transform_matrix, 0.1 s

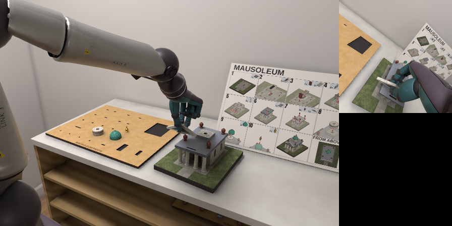R 505 -137 141, 1 -1 -100, 100 -6 1, 2, tips 15 37 124, 24 54 125, 7 54 125, -10 43 56, -22 42 51. Base. Camera -121 -458 486, 79 46 -40, 50 -86 0
matrix: 0.059 0.998 0.008 0.505 0.998 -0.059 -0.011 -0.137 -0.011 0.008 -1.000 0.141; gripper: 0.002; thumb: 0.015 0.037 0.124; index: 0.024 0.054 0.125; middle: 0.007 0.054 0.125; ring: -0.010 0.043 0.056; little: -0.022 0.042 0.051
base: 0.000 0.000 0.000

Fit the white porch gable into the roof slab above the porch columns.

matrix: 0.058 0.998 0.007 0.495 0.998 -0.058 -0.013 -0.175 -0.013 0.008 -1.000 0.125; gripper: 0.000; thumb: 0.017 0.049 0.120; index: 0.022 0.047 0.123; middle: 0.006 0.047 0.121; ring: -0.010 0.042 0.057; little: -0.021 0.041 0.052
